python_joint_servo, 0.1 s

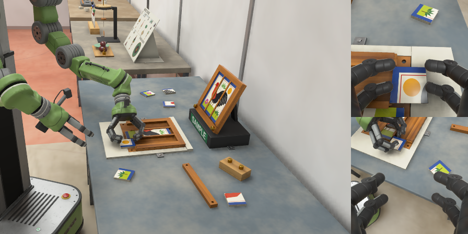R joints 43 -9 67 55 107 -145 69, 499 -344 945, 40 58 -71, 82 -57 0, 70, tips 18 -43 146, 18 43 145, -18 43 146, -18 -43 145. L joints -24 -3 55 40 50 -63 61, 588 -155 830, 38 -65 -65, -86 -50 0, 37, tips 18 27 131, 18 -26 131, -18 -31 132, -18 31 132. Torso joints 678. Base. Camera 994 -1252 1510, -19 88 -44, 97 24 7
right.servo_j([0.743, -0.154, 1.167, 0.957, 1.859, -2.533, 1.212])
right.gripper.move(0.070)
right.move_thumb(0.018, -0.043, 0.146)
right.move_index(0.018, 0.043, 0.145)
right.move_middle(-0.018, 0.043, 0.146)
right.move_ring(-0.018, -0.043, 0.145)
left.servo_j([-0.426, -0.052, 0.954, 0.706, 0.873, -1.097, 1.065])
left.gripper.move(0.037)
left.move_thumb(0.018, 0.027, 0.131)
left.move_index(0.018, -0.026, 0.131)
left.move_middle(-0.018, -0.031, 0.132)
left.move_ring(-0.018, 0.031, 0.132)
torso.move(0.678)
base.move(0.000, 0.000, 0.000)

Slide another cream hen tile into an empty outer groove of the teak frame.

right.servo_j([0.742, -0.153, 1.167, 0.956, 1.859, -2.533, 1.212])
right.move_thumb(0.018, -0.043, 0.145)
right.move_middle(-0.018, 0.042, 0.145)
right.move_ring(-0.018, -0.042, 0.145)
left.servo_j([-0.401, -0.008, 0.924, 0.679, 0.896, -1.101, 1.032])
left.gripper.move(0.036)
left.move_middle(-0.018, 0.001, 0.114)
left.move_ring(-0.018, -0.001, 0.114)
